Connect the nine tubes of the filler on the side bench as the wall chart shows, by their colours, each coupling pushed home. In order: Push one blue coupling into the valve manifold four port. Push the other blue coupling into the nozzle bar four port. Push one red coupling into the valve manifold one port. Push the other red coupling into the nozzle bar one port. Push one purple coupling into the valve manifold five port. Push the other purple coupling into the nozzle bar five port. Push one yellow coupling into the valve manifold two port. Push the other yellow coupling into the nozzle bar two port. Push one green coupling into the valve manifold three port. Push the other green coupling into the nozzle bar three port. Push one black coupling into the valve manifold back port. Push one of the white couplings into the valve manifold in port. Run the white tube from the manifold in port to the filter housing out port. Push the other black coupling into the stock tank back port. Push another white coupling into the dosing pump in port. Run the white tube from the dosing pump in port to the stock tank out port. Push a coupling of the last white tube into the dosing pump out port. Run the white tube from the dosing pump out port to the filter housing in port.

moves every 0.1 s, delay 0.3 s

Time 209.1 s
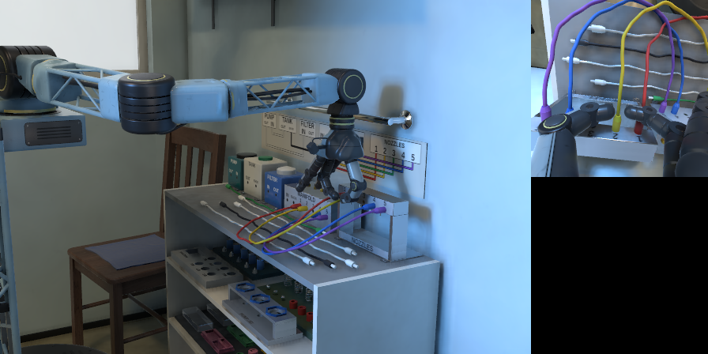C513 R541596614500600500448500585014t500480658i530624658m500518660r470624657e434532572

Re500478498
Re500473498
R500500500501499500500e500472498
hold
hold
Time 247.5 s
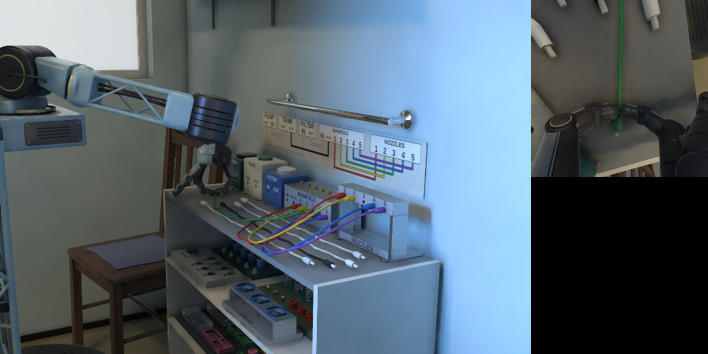C513 R456625748498600500400498498000t500487659i530625657m500510662r470624657e462548633

R500487500t500516490i500492506m500475482r500492506
R500473500t500513492i500492506m500479486r500492505
R500458498t500510494i500492505m500484490r500492505e503481497
R501448497501501500500t500508495i500492505m500487492r500492505
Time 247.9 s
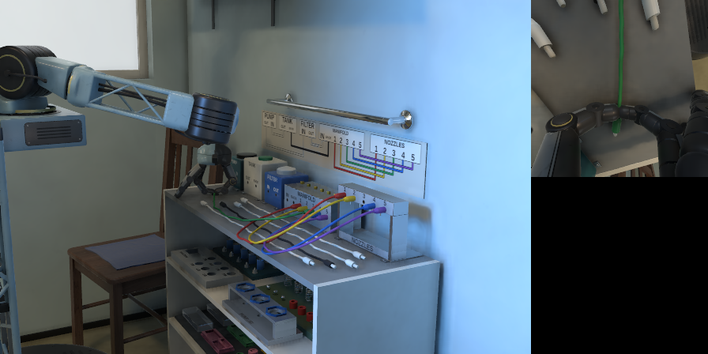C513 R456624748498600500400498498000t500489657i530616664m500506659r470616664e462548633

R502445494501502500500t500509495i500492505m500485491r500492505
R503445492501503500500t500511493i500492505m500482488r500492505e502472490
R503445490502503500500t500513492m500479486r500491504e500475487
R504446487502503499500t500514491i500497501m500477484r500493504e499475485
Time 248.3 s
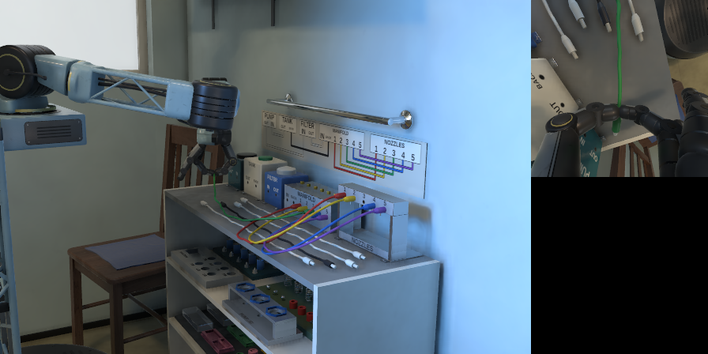C513 R456605747499600501400499499000t500489657i530606671m500507660r470606670e463539632

R505446485502504499500t500516489m500474481e497474482
R506447483503505500500t500518488i500499500m500472479r500498501e496475478
R509449478505506500500i500497501
R510454473506507499500i500496502e489484465
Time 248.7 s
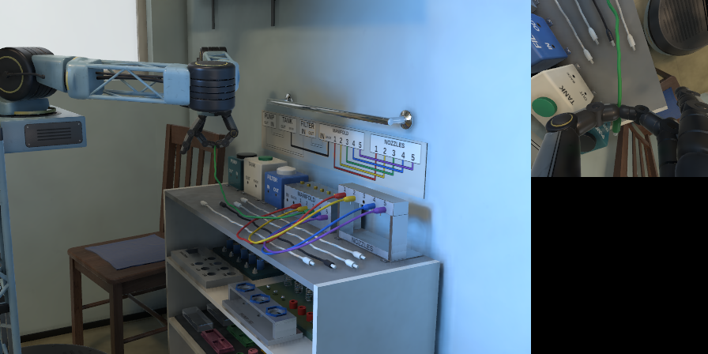C513 R458581742500600504400500504000t500489657i530599675m500507660r470596676e464527626

R513455468506507499500e486487460
R515459465507508499500i500498501e483492457
R516462463507509499500e481495456
R517465460507509499500e479497458
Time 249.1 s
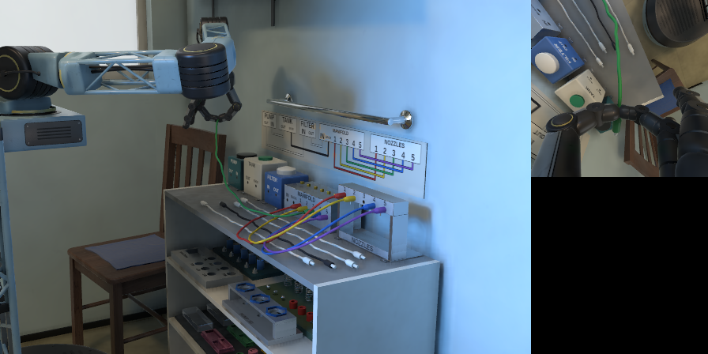C513 R462559732503599512401501513000t500489657i530596676m500507660r470594676e460518613

R518469458507509499500e477502458
R518474459506508499500
R512484474504505500500
R504495492501502500500t500516489i500499500m500473480r500499500
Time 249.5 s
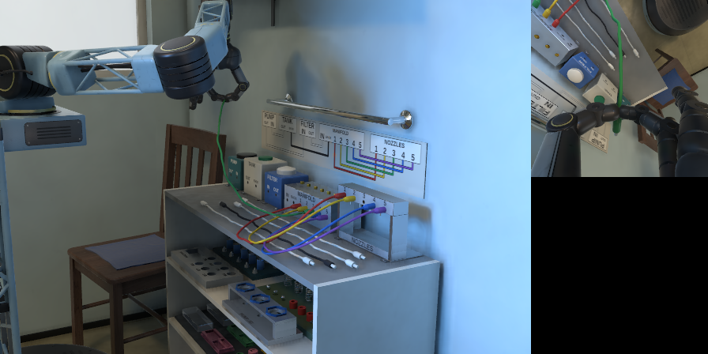C513 R469543715507597522404501526000t500489657i530595676m500507660r470595676e451515594

Rt500517489
Rt500514491i500498501m500477484r500498501
R500500499t500511493i500495502m500482488r500495502
Rt500508496i500496501m500486492r500497502
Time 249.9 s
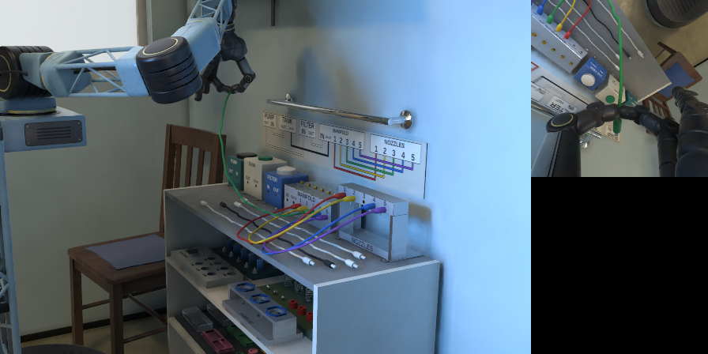C513 R473537706509596527405500532000t500489657i530594677m500507660r470594676e444516583

R500500501t500508495i500499500r500499500
Ri500503499r500502499
Rr500503499
R505495487501503500500i500503499r500503499
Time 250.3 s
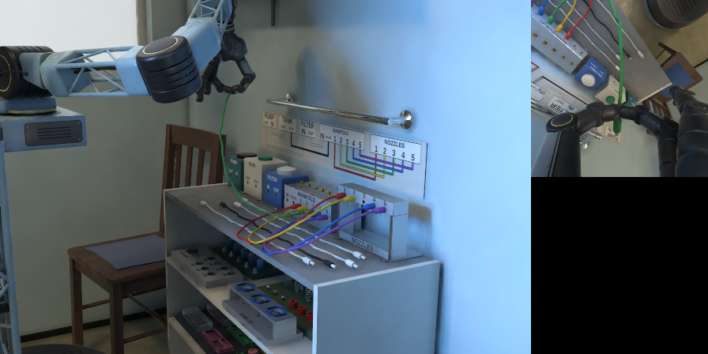C513 R473537706509596527405500532000t500489658i530590678m500507660r470590678e444516583

R514488467503507499500e482505475
R520485453504510498500t500510494m500484490e474506466
R522487450503510498500t500509495m500485491e471501465
R522489450502510499500e465486462
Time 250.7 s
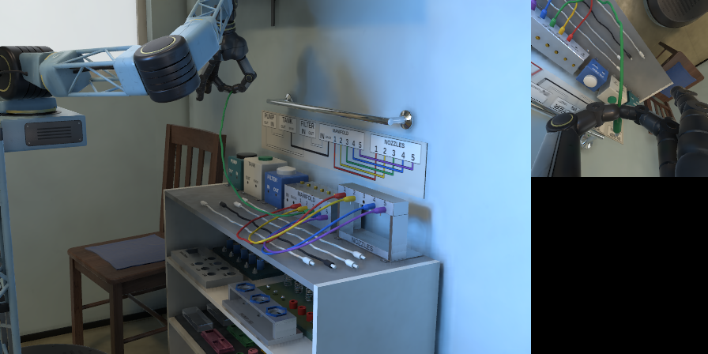C513 R474536702510596527406500535000t500489658i530593677m500507660r470593677e443515582

R522490450502510499500t500510494m500484490r500501500e464484464
R522491449502510498500t500509495m500485491e468495470
R524493450501510498500t500511494m500483489e474503477
R524495450501510499500t500510494m500484490r500499500e478505482
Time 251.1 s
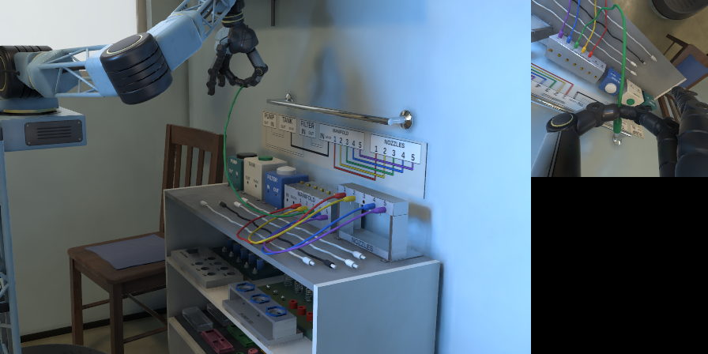C513 R484530680517594530413500549000t500489658i530594677m500507660r470594677e430515567

R524497450501509500500t500511493m500481488e479503484
R526500451500509500500t500513491m500478485e483504487
R527505453498508501500t500515490m500476482r500501500e487503490
R528513456497507502500t500517489m500474480e492503494
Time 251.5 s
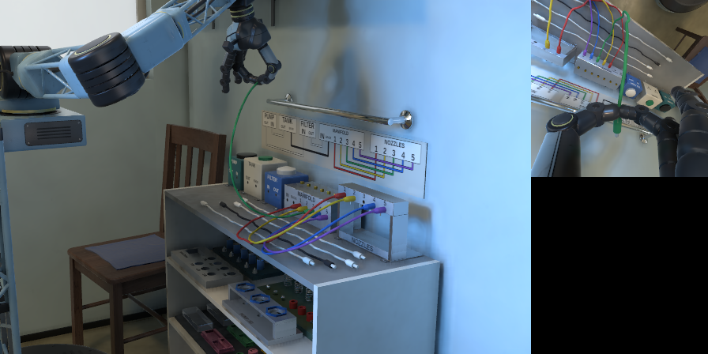C513 R494528658523593530421500561000t500489658i530594677m500507660r470594677e418515556

R528520457497506502500t500518487m500471477e493505495
R528524459497506502500e496507497
R527528462496506502500e499509499
R527531465496506502500
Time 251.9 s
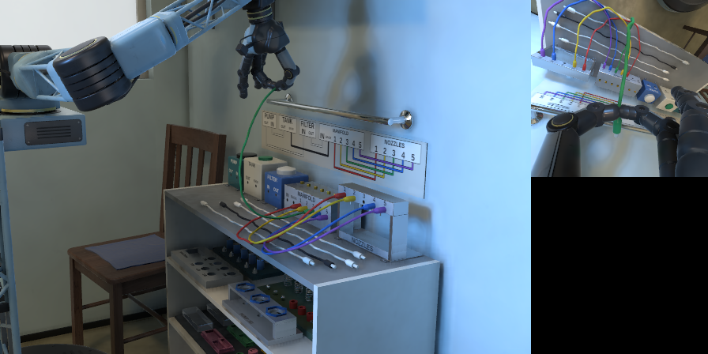C513 R505531637523594526428499570000t500489658i530594677m500507660r470595677e412517551

R527534466496505503500m500471478
R526537468495505503500
R525540472494506503500e507509505
R523543476494506505500e514510510
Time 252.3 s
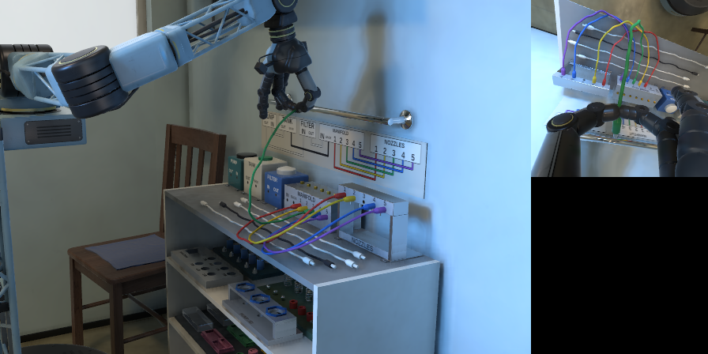C513 R517544619521596520434498575000t500489658i530594677m500507660r470595677e411520551

R521546479493506507500e517509513
R519549483492506509500e520504516
R516553488491505510500e524507520
R517552492492504508500e524510521
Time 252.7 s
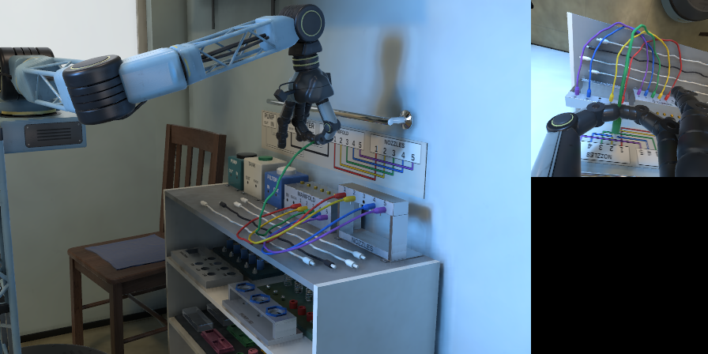C513 R527562606514598512441499581000t500489658i530594677m500507660r470595677e414524553

R518552496495503505500e521517520
R518543500497501503500
R517531503
R512516505
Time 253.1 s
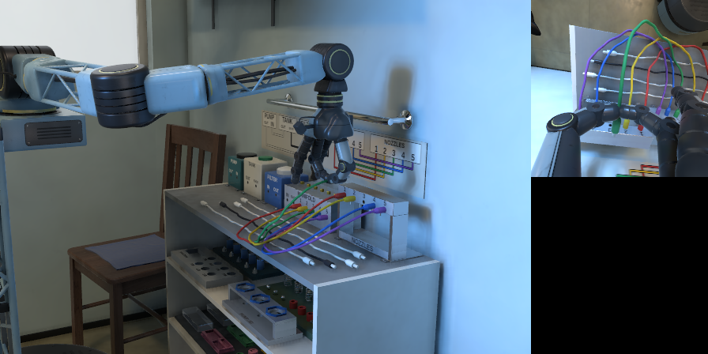C513 R534584600501600501447500585000t500489658i530594677m500507660r470595677e424528561

R504506504
Rt500516489m500473480r500499500
R500500501t500515490m500475482
Rt500512493i500496502m500480487r500497501
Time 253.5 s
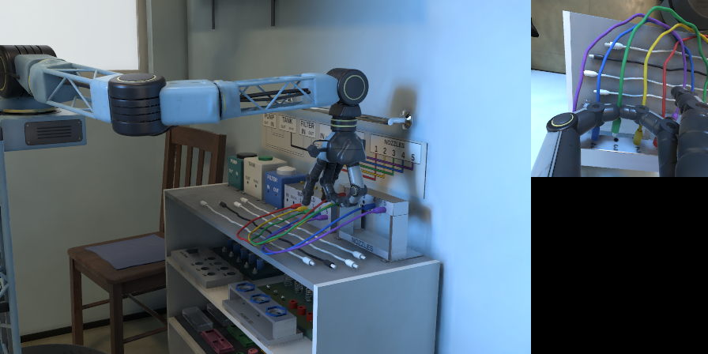C513 R540596601499600500447499585000t500489658i530594677m500507660r470595677e430533567

Rt500508495m500485491r500496501
Rt500510494i500499500m500483489r500498501
Rt500511493i500502499m500481487r500501500
Rt500513491m500478484
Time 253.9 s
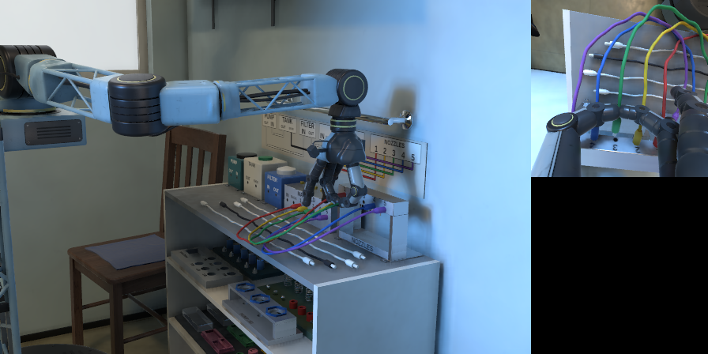C513 R540596601500600500447500585000t500489658i530592678m500507661r470593677e430533567

hold
Rt500510494i500499500m500483489r500497501
Rt500509495m500485491r500498500
R500500501i500501500r500499500
R502500502t500510493i500502499m500482488r500501499
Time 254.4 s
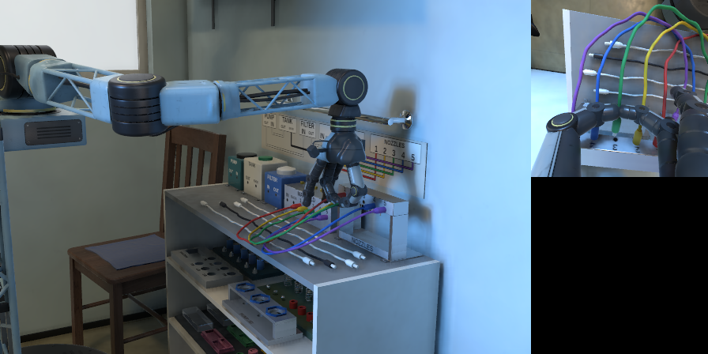C513 R540596601500600500447500585000t500489658i530593677m500507661r470594677e430533567

R504500503t500511493r500501500
R504500504t500509494m500485490
R503500504
R503500503i500501500
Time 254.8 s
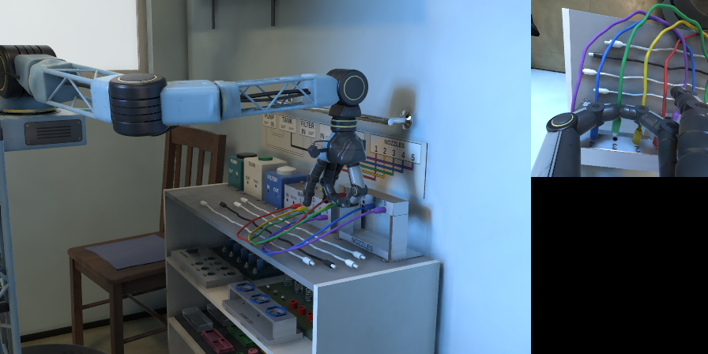C513 R541596602500600500447500585000t500489658i530593677m500507661r470593677e431533568

R503500503
R503501503r500501500
R502501502
R501502501
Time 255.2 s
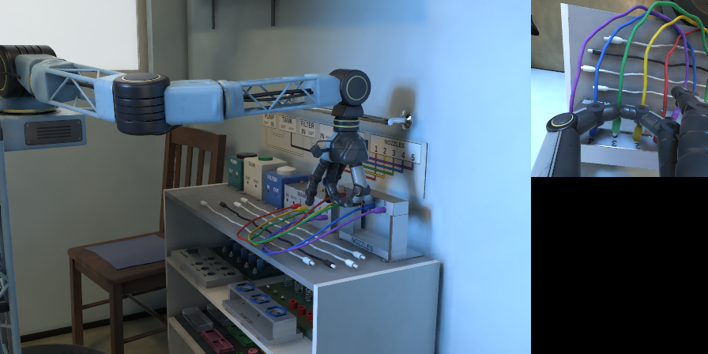C513 R542596603500600500447500585000t500489658i530594676m500507661r470594677e432532569

R501502501
R502502501
R502501501r500500499
R502501502t500511493m500482488
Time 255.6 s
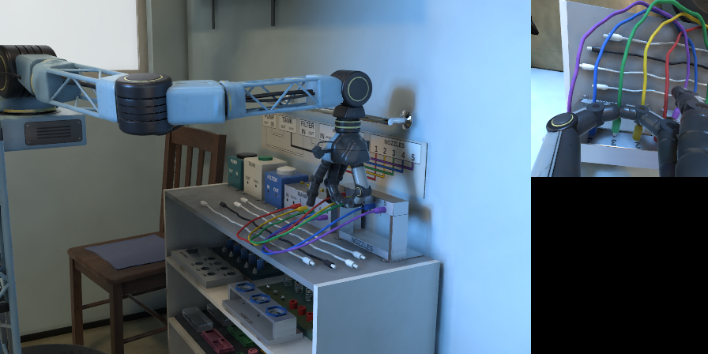C513 R543597604500600500447500585000t500489658i530594676m500507661r470595677e433533570

R503501502t500513492m500479486
R504500502t500514490m500477483
R504499501t500516489m500474481
R504498502t500518488m500472478r500499501
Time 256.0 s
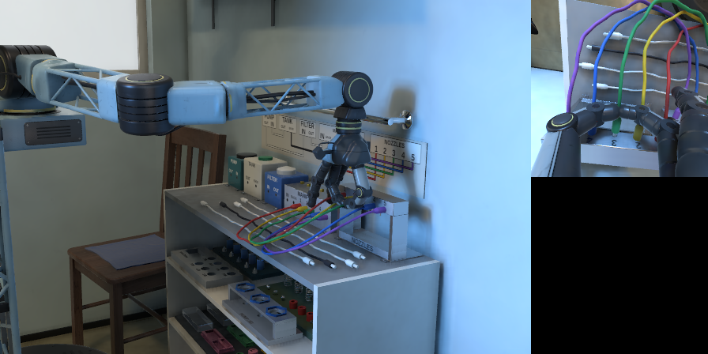C513 R544597604500600500447500585000t500489658i530594676m500507661r470595676e434533571

R505498503t500518487m500471477
R505499504
R505499504
R506499504
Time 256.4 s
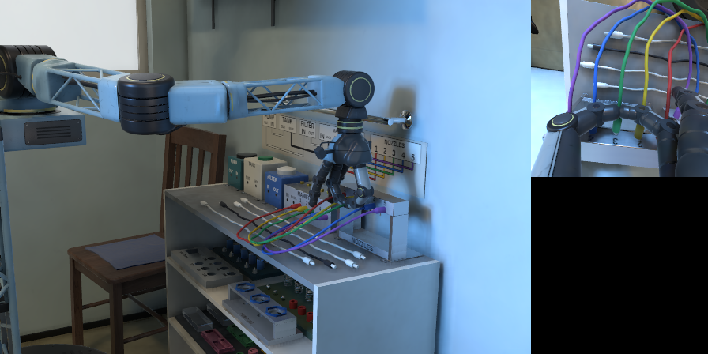C513 R545597604500600500447500585000t500490658i530594676m500507661r470597675e434533572

R507499505
R507499506
R508499507
R509499508
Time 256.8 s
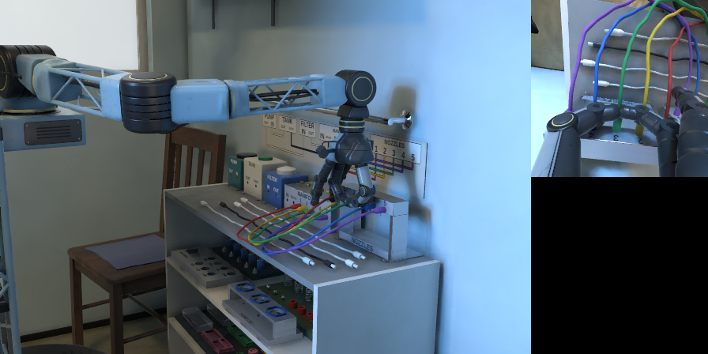C513 R546597604500600500447500585000t500490658i530594676m500507660r470597675e435532573

R510499508
R509499507
R510499508
R500501501m500471478
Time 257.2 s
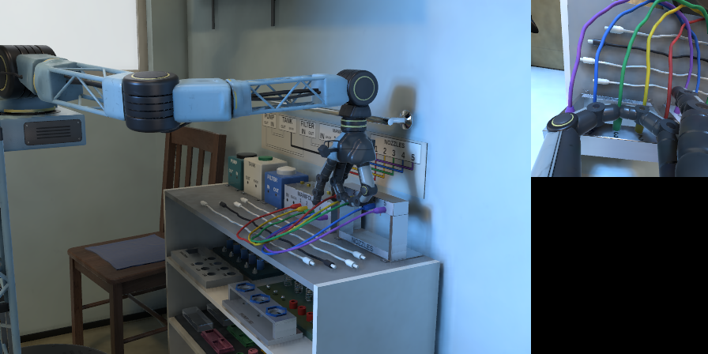C513 R547596605500600500447500585000t500490658i530594676m500507660r470597675e436532574

Rt500516489i500501499m500474481r500498501
Rt500515490i500503499m500475482r500500499
R503500503i500504498r500501499
R503500502t500516489m500474481
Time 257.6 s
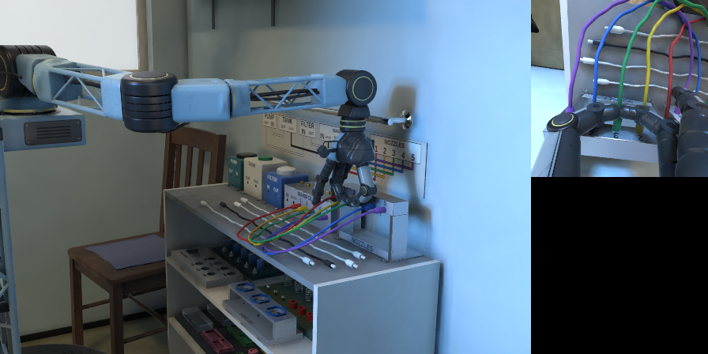C513 R546597605500600500447500585000t500490658i530594676m500507661r470597675e436532573

Rm500473480
R501500501
R498500500500500500500t500517488i500499500m500472479r500500501
R496499499i500499501m500471478r500499501
R497499499t500518487i500498501r500498501
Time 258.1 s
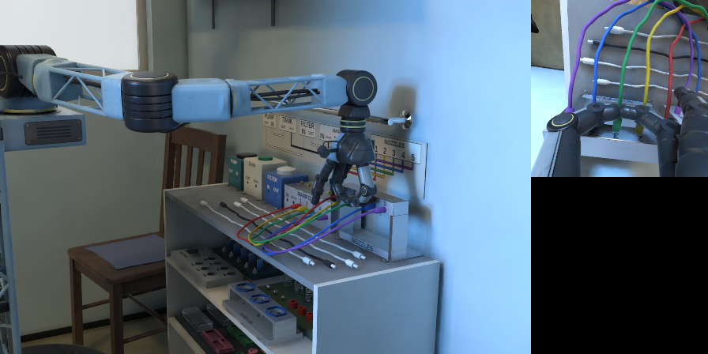C513 R546596605500600500447500585000t500490658i530598675m500507661r470598674e436532573

Rt500517489i500498501m500473480r500497501
Rt500518487i500498501m500471477
hold
Rt500516488i500501500m500473479r500501500
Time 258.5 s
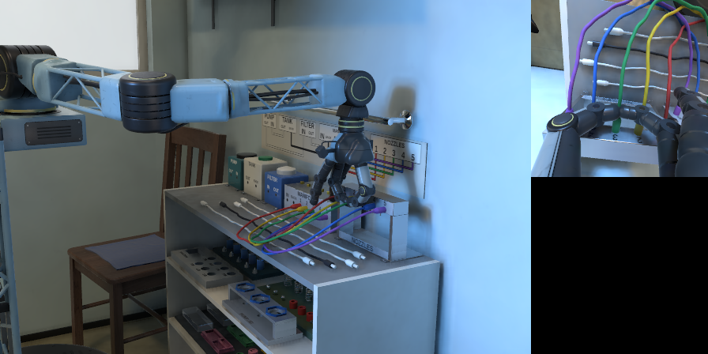C513 R546597605500600500447500585000t500490658i530597675m500507661r470597675e435532572

Rt500507493i500512494m500485488r500509496
Rt500496499i500517491m500503497r500515492
Rt500491501i500516490m500511500r500522486
Rt500491501i500515489m500512500r500520486
Rt500493501i500512491m500509501r500512491
R500500501t500497500i500510492m500503500r500506495
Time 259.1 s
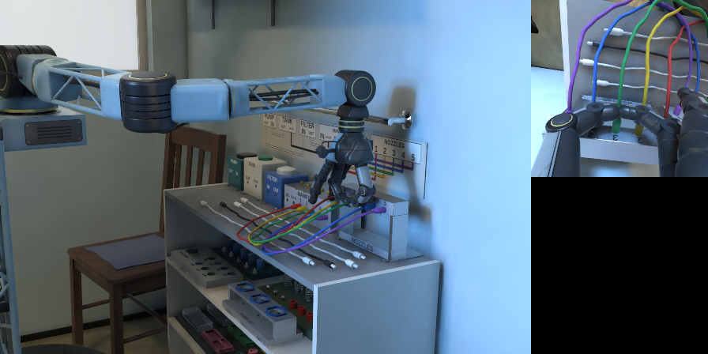C513 R546597605500600500447500585000t500488657i530606671m500508660r470605672e435532572

R500500502
R499494501t500501500m500498500
R498483499
R491473497m500499500
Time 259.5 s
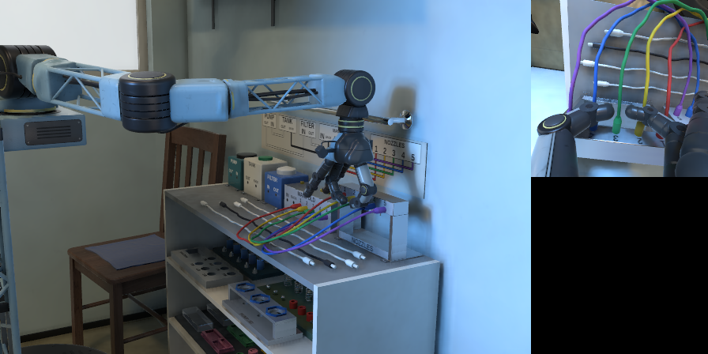C513 R545596604500600500447500585016t500480658i530623659m500519660r470623658e435532572

R478470496500498500500
R466475498501496501500e477495476
R456485507501492501500e473503474
R452495517500489501500
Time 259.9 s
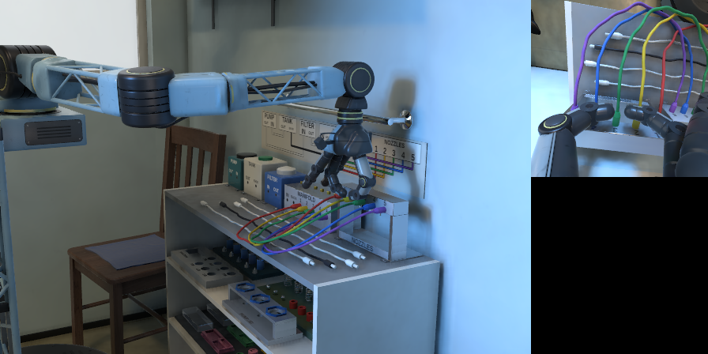C513 R544590604500600500447501585014t500480658i530625657m500518660r470624658e434528570

R452498522500488501500
R454500526501487501500
R457500531501486502500
R462500537501486502500e492488493
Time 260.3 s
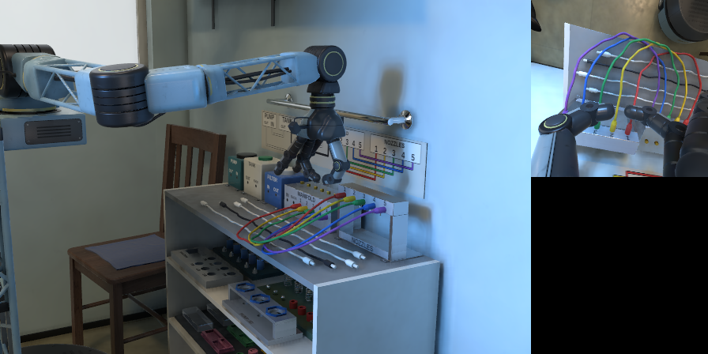C513 R526583607501600499438501578014t500480658i530625657m500518660r470624658e422527559

R467502542501485502500e500484499
R470504544500485501500e504494503
R472507546501484501500e509504507
R472509546501484501500e511508509
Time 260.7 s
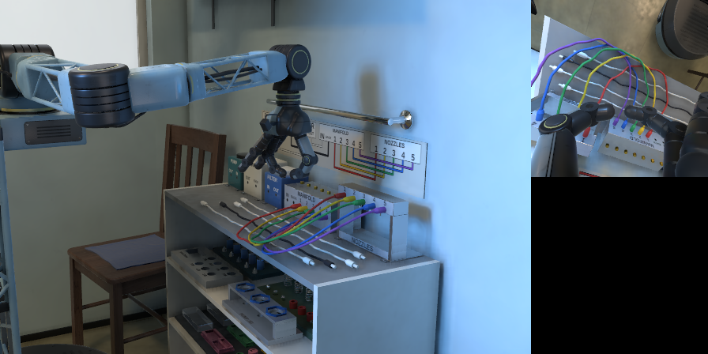C513 R508582621501600500424501564014t500480658i530625657m500518660r470624658e415526554

R472510546501485501500e514508512
R474510546501485501500e516506514
R474513545500485501500e517508515
R475513546500486501500e519508517
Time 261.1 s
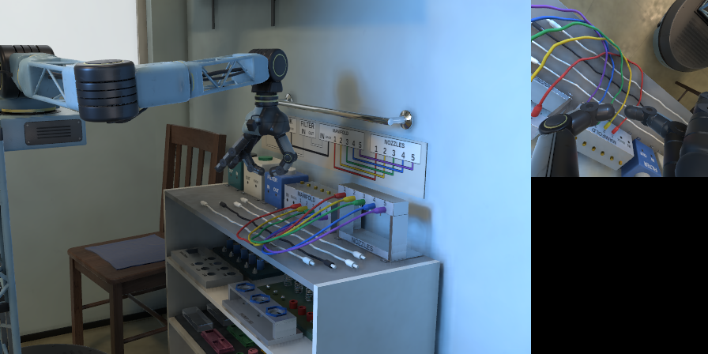C513 R496585640501600499411501545014t500480658i530625657m500518660r470624658e418525556

R475514546501487501500e519509518
R476515545501487501500e520511521
R477515544501487501500e521510523
R477518544501488501500e522512527
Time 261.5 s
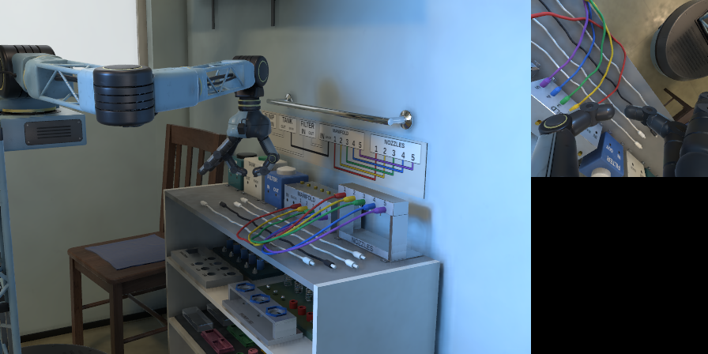C513 R485590660500600499403500524014t500480658i530625657m500518660r470624658e426528562

R478521543500489501500e522514528
R480527539500491501500e519517526
R484535532501495501500e514522524
R489536523501498501500e508522516
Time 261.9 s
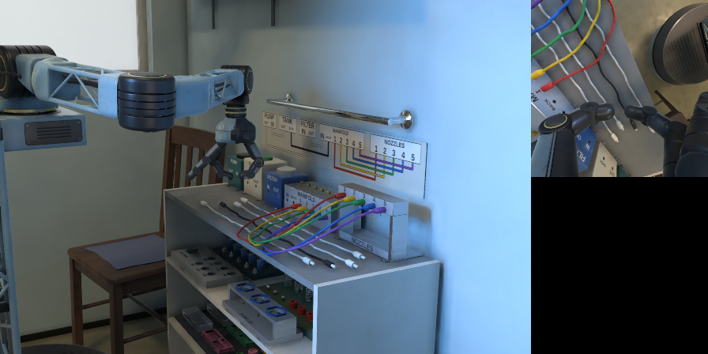C513 R475597680499600500400499505014t500480658i530625657m500518660r470624658e435532572

R495530514e504518511
R498520507e501512505
R500509502e499506500
hold
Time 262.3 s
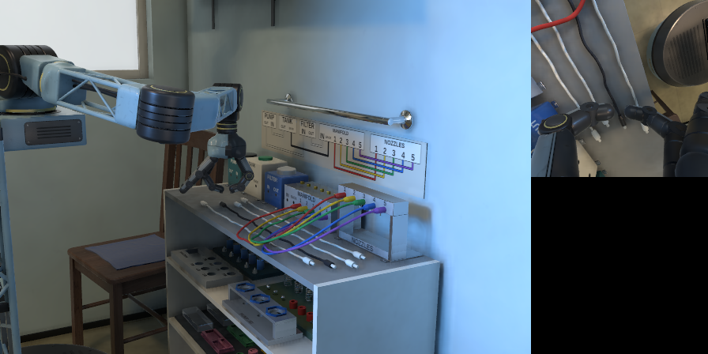C513 R468611694498600499400498496014t500480658i530625657m500518660r470624658e442540583

hold
hold
R500502508500500498500
R500506516500501496500
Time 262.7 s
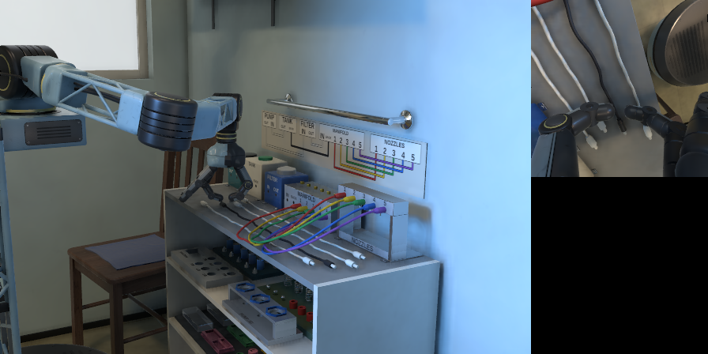C513 R468616696498600500400498496014t500480658i530625657m500518660r470624658e443544584

R500510517500501496500
R499513513
R499513508500501499500e502511507
R500512505
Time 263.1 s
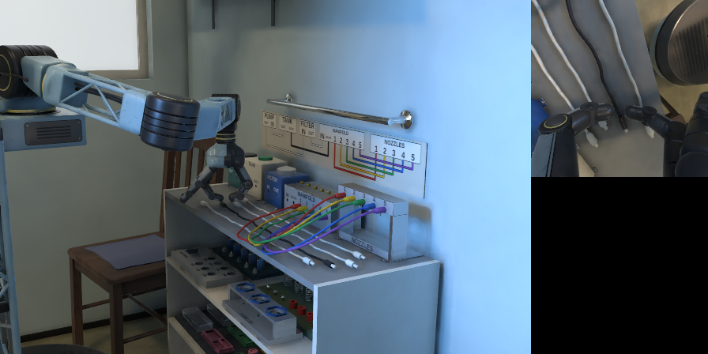C513 R468618700501600500400501497014t500480658i530625657m500518660r470624658e444544587

R500509502
R500506501
hold
R500501501
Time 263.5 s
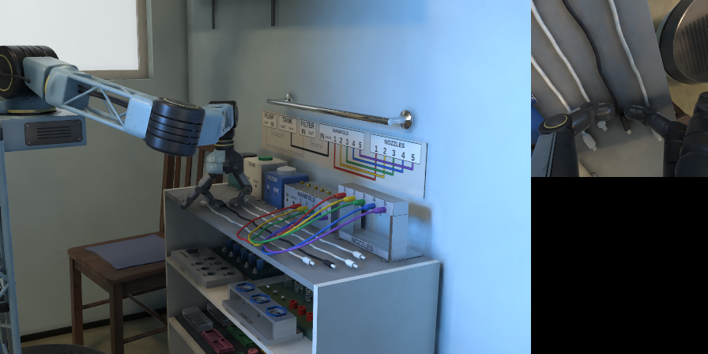C513 R468623704503600500400503498014t500480658i530625657m500518660r470624658e446548591

Rt500501500m500499500
Rt500505500m500495500
hold
Rt500505500m500495500
